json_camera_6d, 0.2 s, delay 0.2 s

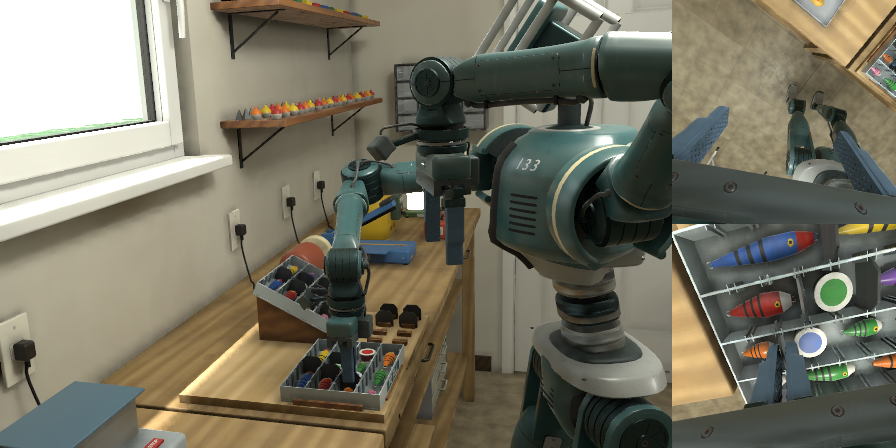R 25 277 1266, 5 98 22, 28 -22 94, 6. L 141 25 902, 5 97 22, -8 -21 97, 110. Base. Camera 603, -5 -97 -22
{"right": {"position": [0.025, 0.277, 1.266], "rotation": [-0.960, -0.012, 0.280, 0.276, -0.222, 0.935], "gripper": 0.006}, "left": {"position": [0.141, 0.025, 0.902], "rotation": [-0.995, 0.064, -0.072, -0.084, -0.213, 0.973], "gripper": 0.110}, "base": [0.000, 0.000, 0.000]}

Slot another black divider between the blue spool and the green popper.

{"right": {"position": [0.025, 0.269, 1.265], "rotation": [-0.961, -0.012, 0.277, 0.273, -0.222, 0.936], "gripper": 0.012}, "left": {"position": [0.141, 0.025, 0.902], "rotation": [-0.995, 0.064, -0.072, -0.084, -0.213, 0.973], "gripper": 0.110}, "base": [0.000, 0.000, 0.000]}
